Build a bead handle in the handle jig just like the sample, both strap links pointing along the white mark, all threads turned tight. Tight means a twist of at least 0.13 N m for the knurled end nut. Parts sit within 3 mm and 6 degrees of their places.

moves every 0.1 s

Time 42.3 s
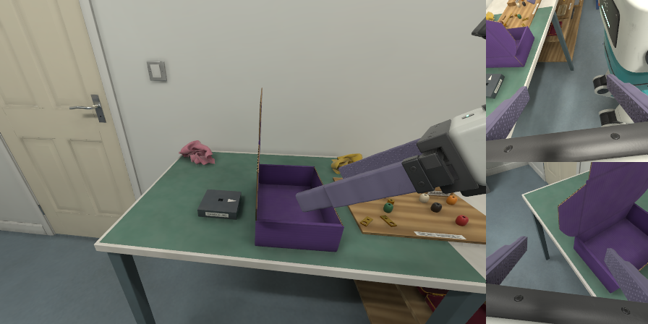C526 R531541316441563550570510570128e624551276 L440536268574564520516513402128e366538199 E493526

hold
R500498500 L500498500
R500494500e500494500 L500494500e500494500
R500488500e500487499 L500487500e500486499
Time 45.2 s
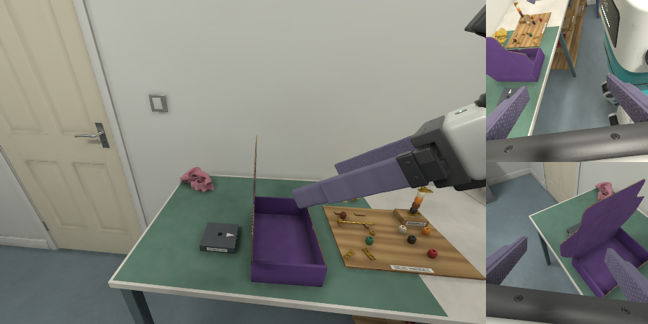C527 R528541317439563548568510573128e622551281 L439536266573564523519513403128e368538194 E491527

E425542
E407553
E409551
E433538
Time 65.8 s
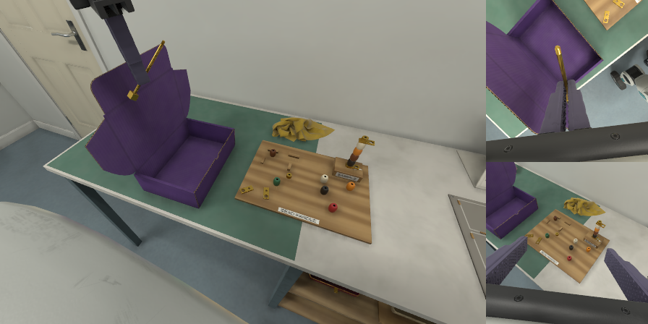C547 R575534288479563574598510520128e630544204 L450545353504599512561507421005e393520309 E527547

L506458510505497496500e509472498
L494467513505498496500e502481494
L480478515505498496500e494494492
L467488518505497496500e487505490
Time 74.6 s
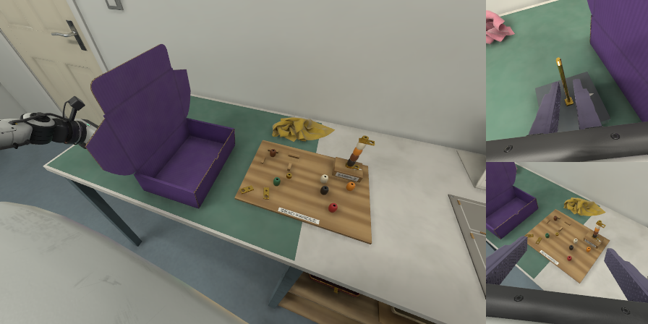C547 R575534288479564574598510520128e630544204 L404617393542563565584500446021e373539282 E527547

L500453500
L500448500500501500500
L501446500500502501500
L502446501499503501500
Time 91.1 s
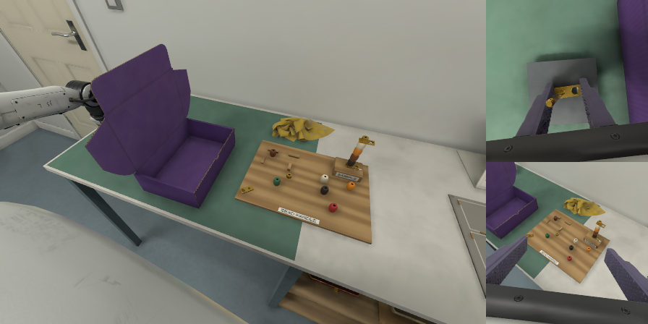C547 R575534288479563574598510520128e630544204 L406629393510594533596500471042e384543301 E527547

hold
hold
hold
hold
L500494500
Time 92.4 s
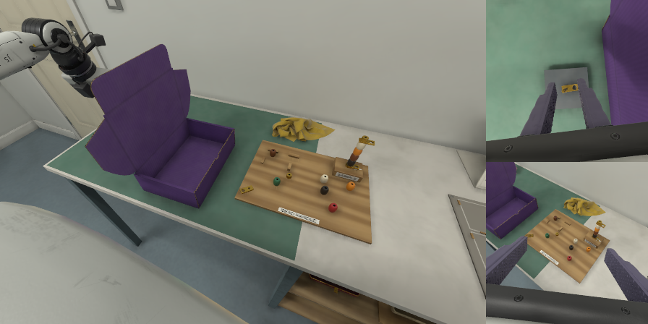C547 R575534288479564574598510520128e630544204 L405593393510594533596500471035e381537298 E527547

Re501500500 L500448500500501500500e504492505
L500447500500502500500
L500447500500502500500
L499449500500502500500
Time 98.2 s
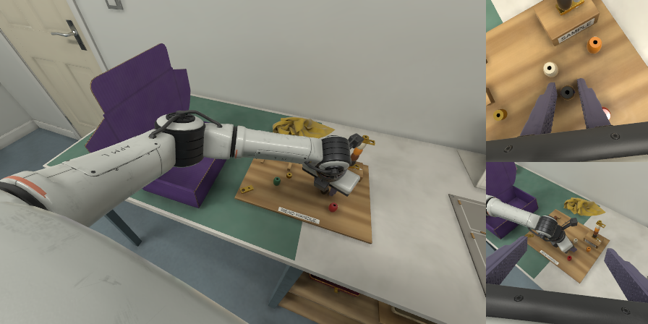C547 R575533288479564574598510520128e630544204 L567633346530590533573500432035e472561322 E527547

hold
hold
L500500500500500500465
hold
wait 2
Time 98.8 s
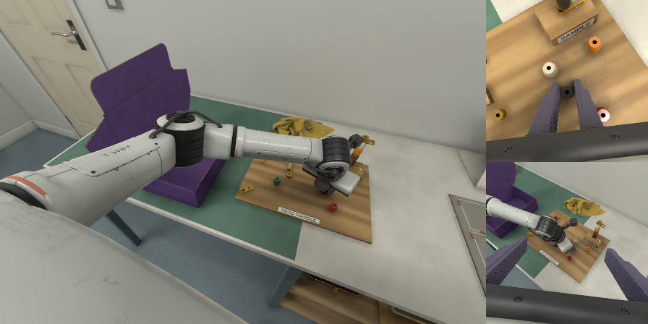C547 R575533288479563574598510520128e630544204 L567633346530589533573500432022e472561322 E527547

hold
hold
L500497500
L499492500
L496483502
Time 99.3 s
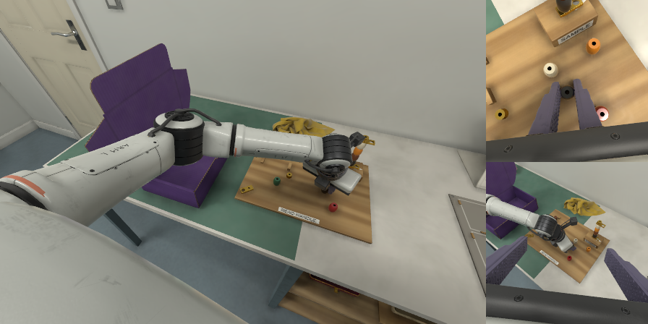C547 R575533288479563574598510520128e630544204 L567631346530589533573500432022e472561323 E527547

L491474503500499500500
L483468504500499500500
L473466507500498500500e474480513
L466465510500497500500
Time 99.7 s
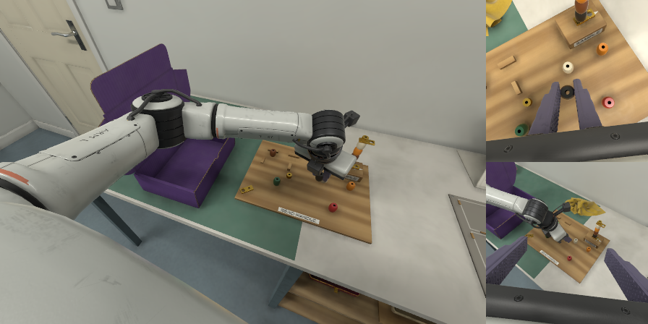C547 R575533288479563574598510520128e630544204 L558617349530589534575500434022e464554327 E527547

L461467511500497501500
L458469511499497501500
L458469511499497500500
L458468511500497501500
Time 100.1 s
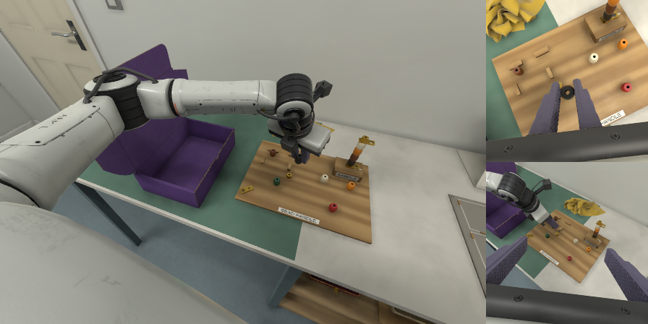C547 R575534288479563574598510520128e630544204 L540602354529589535578500437022e447547331 E527547

L457468512500497501500
L457469512499496501500
L458469512499496501500
L458469511500497501500
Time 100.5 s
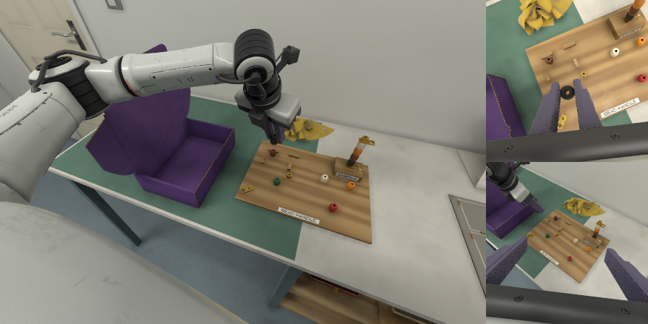C547 R575534288479563574598510520128e630544204 L521588359527589537581500441022e431541330 E527547

L458468511500497500500
L458468512500497500500
L458469512500497501500e469486489
L458469511499497501500e471485488
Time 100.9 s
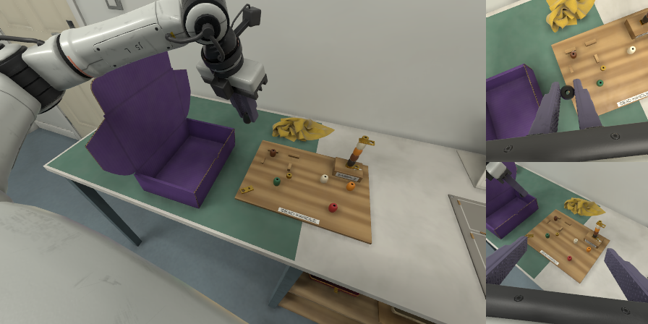C547 R575534288479563574598510520128e630544204 L502575363525589538583500445022e416536326 E527547

L458469511499496500500
L458469511500496500500
L458468512500497501500
L458468512500497501500
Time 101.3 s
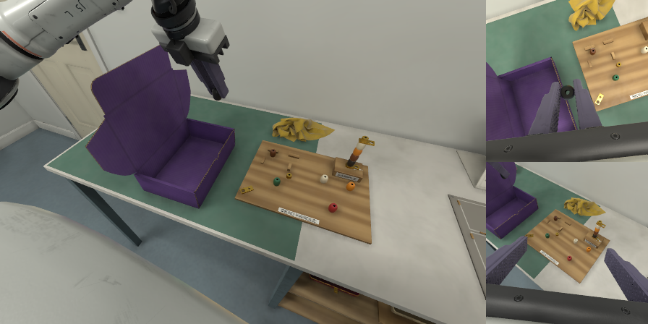C547 R575534288479563574598510520128e630544204 L484561368523589539586500449022e404531320 E527547

L458469511500497501500
L458469511500497500500
L458468512500496500500
L458469512500496501500
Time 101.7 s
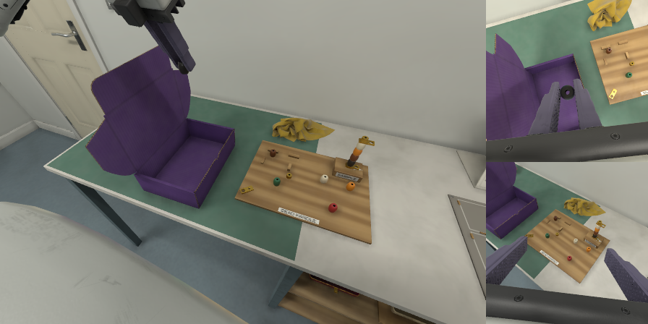C547 R575534288479563574598510520128e630544204 L465546373522589540588499453022e397529315 E527547

L459469511500497501500
L458470511500497500500
L457473513500496500500
L455480515501496501500
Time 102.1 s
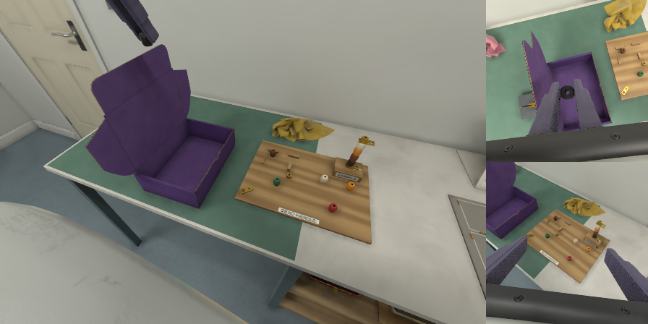C547 R575534288479563574598510520128e630544204 L446534378520589540590499457022e395526312 E527547

L453487516501496501500
L453495517
L455504518500497501500
L460515516500496501500
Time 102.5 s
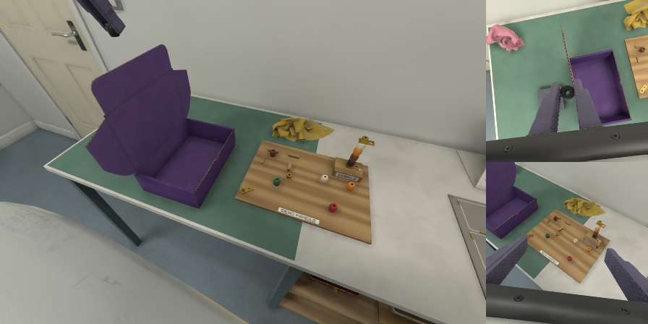C547 R575534288479563574598510520128e630544204 L426534386518590541592499462022e392526310 E527547

L468526513501496500500
L474537510501496500500
L480545508500497500500
L483549507500497500500
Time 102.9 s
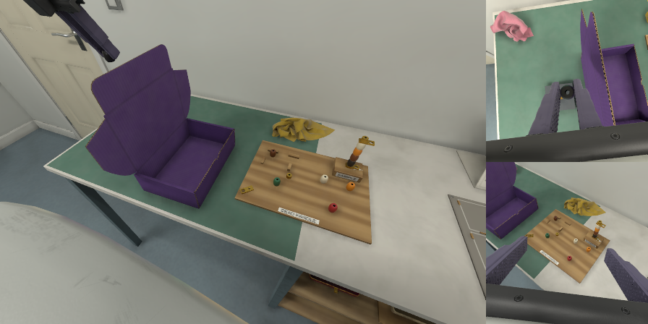C547 R575534288479563574598510520128e630544204 L415551390515589542594500466022e385531303 E527547

L484550507500497500500
L484550506500497500500
L484550506501497500500
L485549506501496500500
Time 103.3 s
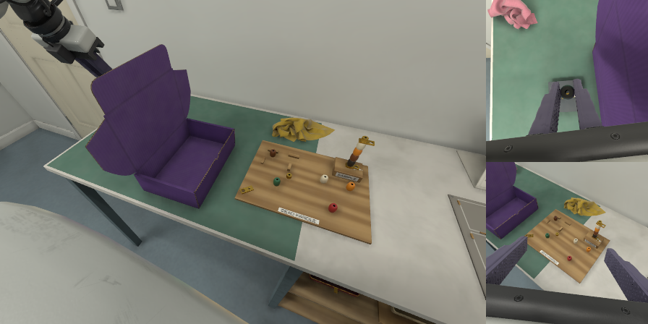C547 R575534288479563574598510520128e630544204 L408573393513589543596500471022e379535295 E527547

L486547506500494500500
L488542505500493500500
L491536503500491500500
L495525501500492500500
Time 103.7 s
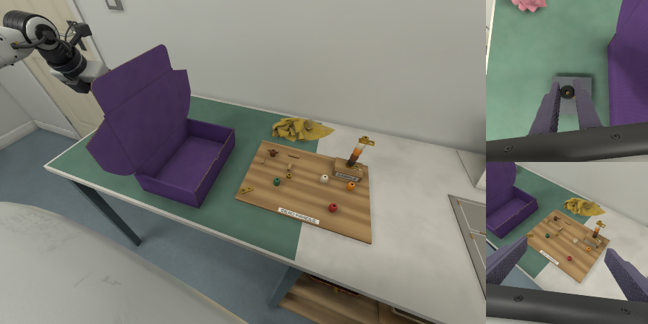C547 R575534288479563574598510520128e630544204 L403591395508589544598500483022e378536293 E527547

L499514500500494500500
L500507500500496500500
L500504500
hold
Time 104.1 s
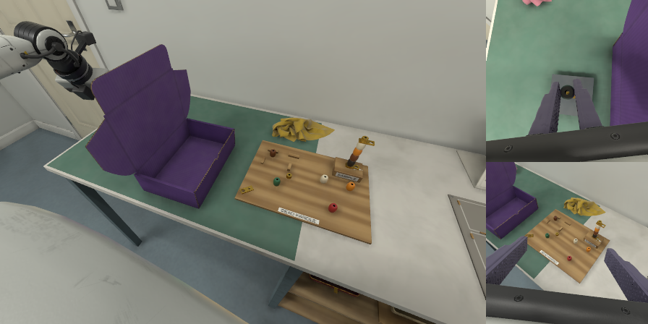C547 R575534288479563574598510520128e630544204 L403594395506589545599500487022e378536293 E527547

hold
hold
L500502500
L500504500
L500506500
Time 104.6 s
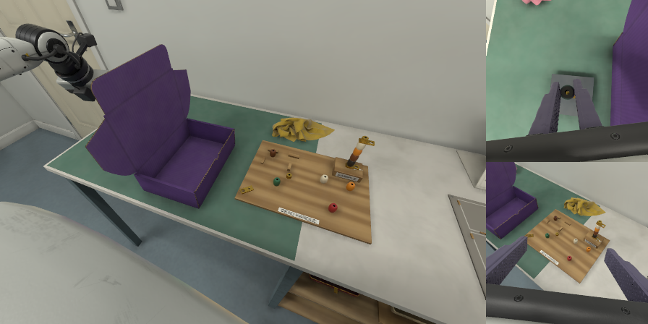C547 R575534288479563574598510520128e630544204 L403595395506589545599500487022e378536293 E527547

L500507500
L500508499
L500507500
L500505500
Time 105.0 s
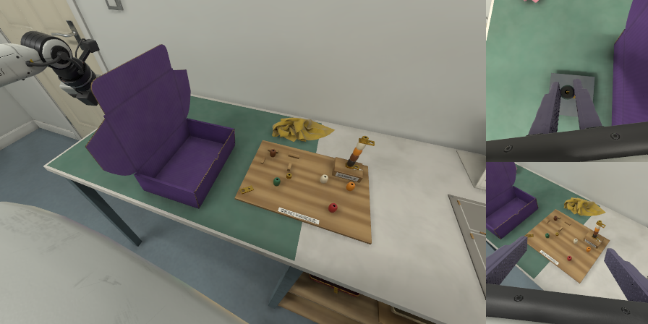C547 R575534288479563574598510520128e630544204 L403598395506589545599500487022e378536292 E527547

L500503500
hold
hold
hold
L500507500
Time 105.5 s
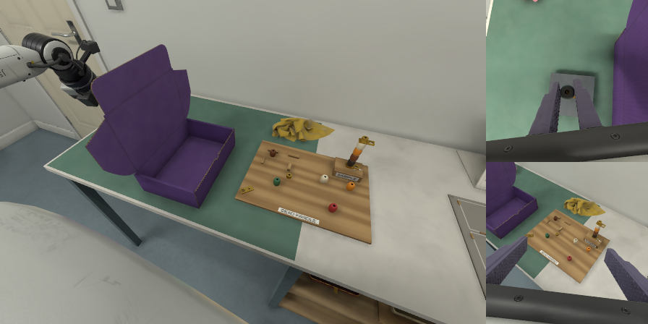C547 R575534288479563574598510520128e630544204 L403599395506589545599500487022e378536292 E527547

L500515500
L500526500
L500534500
L500538500
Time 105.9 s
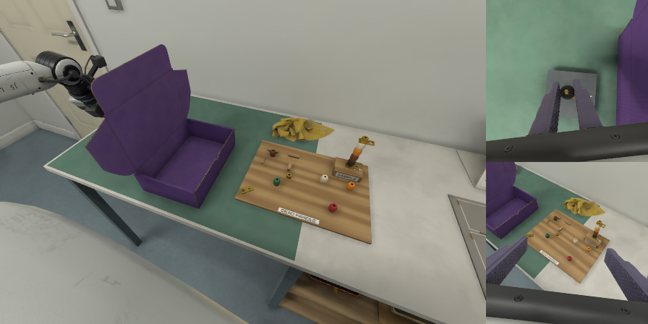C547 R575534288479563574598510520128e630544204 L403609395506589544599500487022e378537293 E527547

L500538500
L500533500
L500526500
L500516500
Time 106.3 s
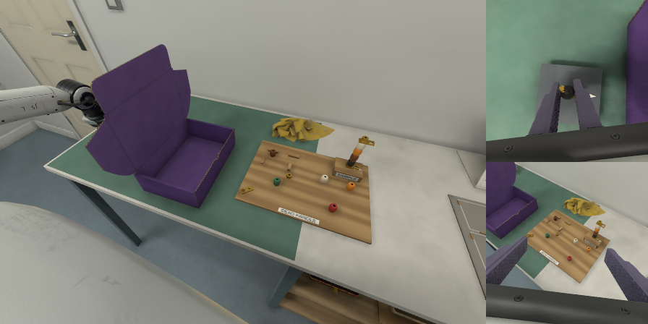C547 R575534288479563574598510520128e630544204 L403624395506589544599500487022e380540296 E527547

L500508500500499500513
hold
hold
L500500500
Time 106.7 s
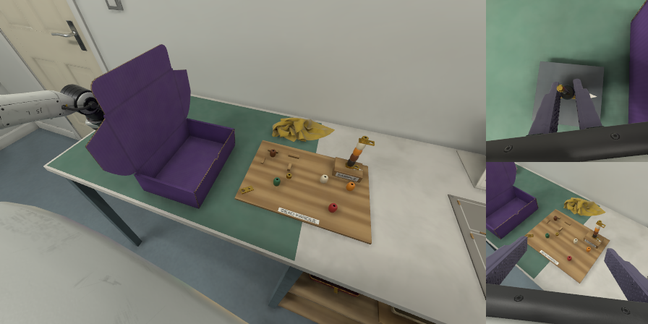C547 R575534288479563574598510520128e630544204 L403626395505589544599500488023e380540296 E527547

hold
hold
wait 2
L500494500
L500487499
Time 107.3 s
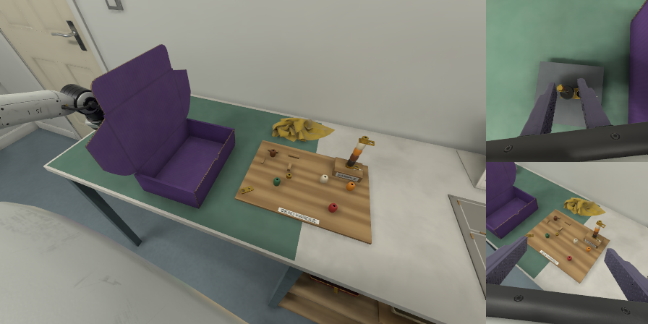C547 R575534288479564574598510520128e630544204 L403625395505589544599500488035e380540296 E527547

L500475499
L500463500
L500453501
L500449501500501500500
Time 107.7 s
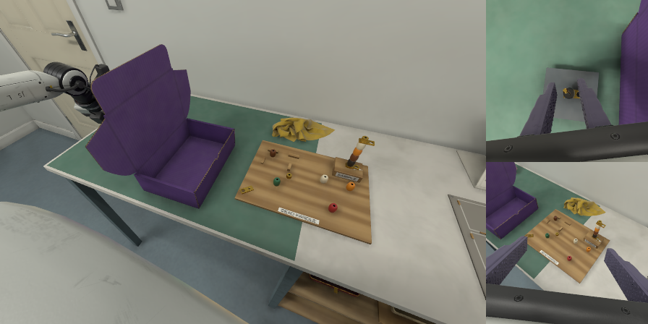C547 R575534288479563574598510520128e630544204 L403610395505589545599500488035e378537293 E527547

L501447502
L502447504
L504447507
L505448510500501500500
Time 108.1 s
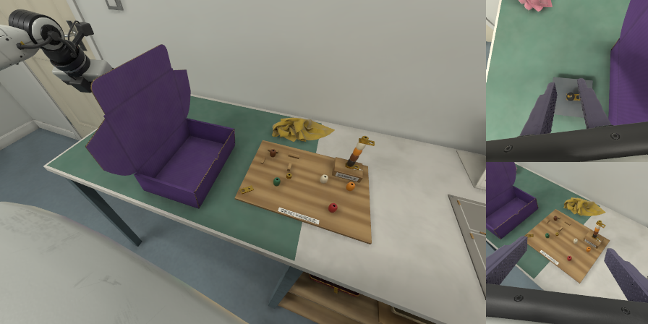C547 R575534288479563574598509520128e630544204 L404586396506589545599500487035e379536295 E527547

L506449512
L506449513500501500500e519495525
Re500499499 L506448514500502500500e522490526
L507448513e525487527
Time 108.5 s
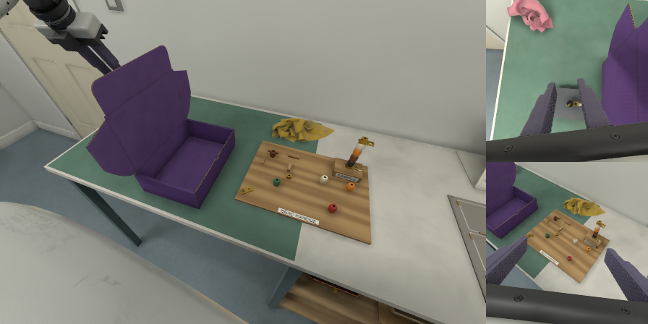C547 R575534288479563574598509520128e630544203 L407564402508589544599499485035e386534305 E527547

L508450512500501501500e527483525
L511454511500501501500
L518462505
L527473498501501501500
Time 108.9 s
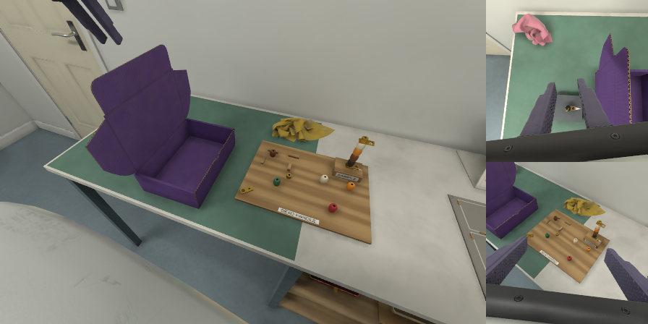C547 R575534288479564574598510520128e630544203 L412543405508589544599499483035e398526315 E527547

L537485491
L545494485500501500500
L549499482
L550501481500502500500
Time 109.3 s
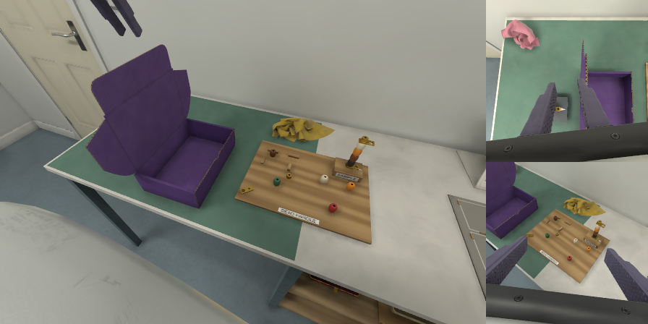C547 R575534288479564574598509520128e630544203 L431539400508589545598500482035e400526317 E527547

L550505482
L548510484499502499500
L545518488499502499500
L542526493
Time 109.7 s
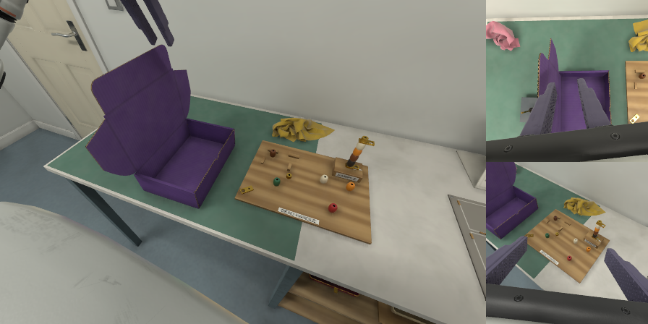C547 R575534288479564574598510520128e630544203 L452543393509589545598500479035e404528319 E527547

L540533496500502500500
L539537498
L538539499499502499500
L538538499
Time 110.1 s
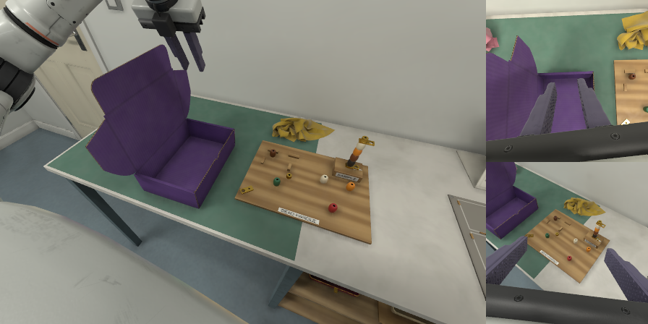C547 R575534288479564574598510520128e630544203 L469559392510589544597500477035e409533323 E527547

L538538498
L538538498501502500500e515510507
L538538499
L538538499500502499500
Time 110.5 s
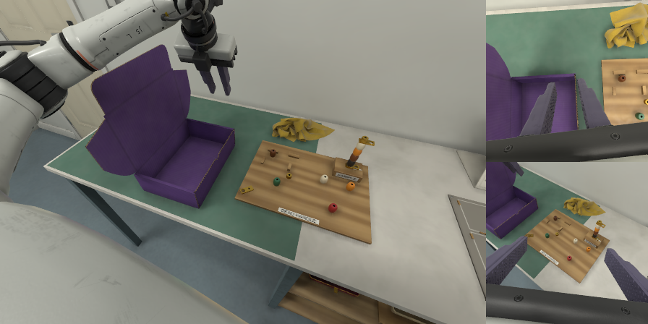C547 R575534288479564574598509520128e630544203 L486576392511589544597501475035e417538326 E527547

L538539498
L538538498500501500500
L538538498500502500500
L538538499
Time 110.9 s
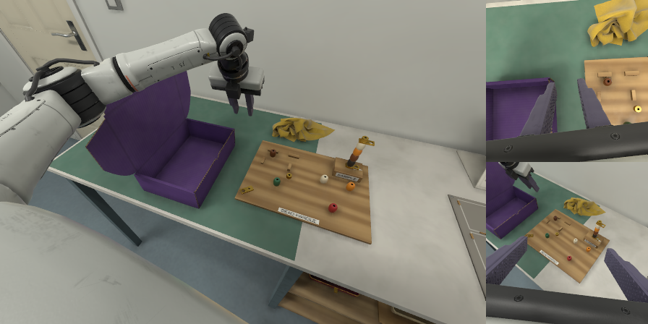C547 R575534288479564574598509520128e630544203 L503593391512589543596500473035e428545329 E527547

L538538499501501499500
L538538498501502500500
L536538498
L534538499500503499500
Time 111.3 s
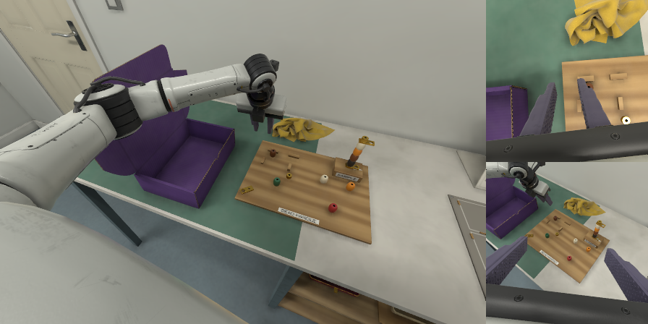C547 R575534288479564574598509520128e630544203 L520610390513589543596501471035e443552330 E527547

L527535499501504499500
L519530499501505500500
L511521500501505500500
L504514500500504499500
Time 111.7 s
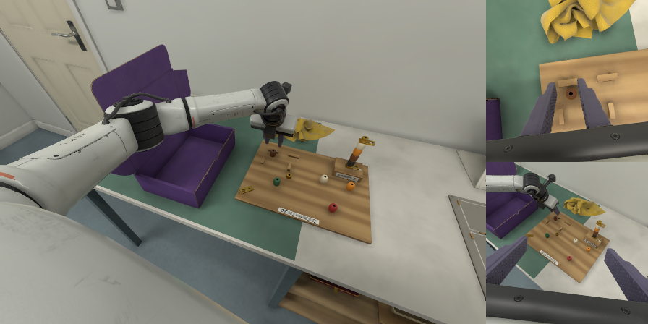C547 R575534288479564574598509520128e630544203 L529623390515589543594501465035e451558328 E527547

L500506500
hold
L500500500
hold
L500501500
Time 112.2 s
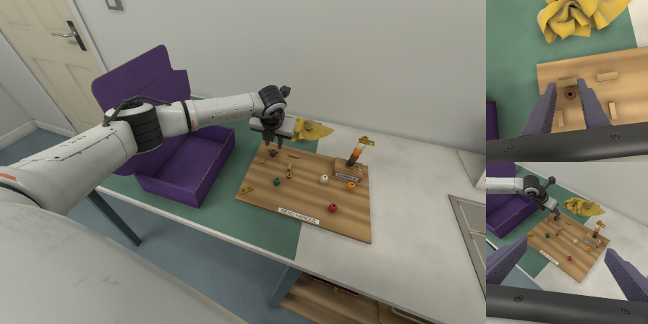C547 R575534288479563574598510520128e630544203 L529625390517589542593500463035e450559328 E527547

L500504499
L501508499
L501514499
L501518499
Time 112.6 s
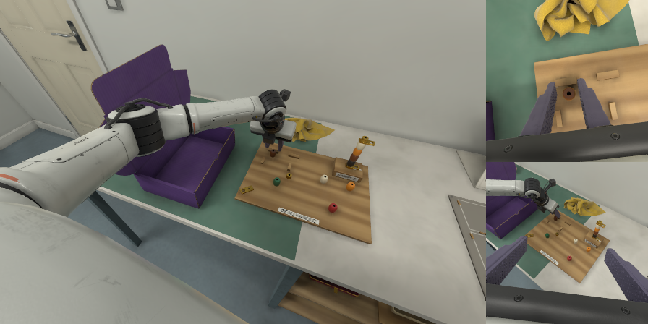C547 R575534288479564574598510520128e630544203 L529629389517589542593500463035e451561327 E527547

L501516500
L501511500
L500505500500501500500
hold
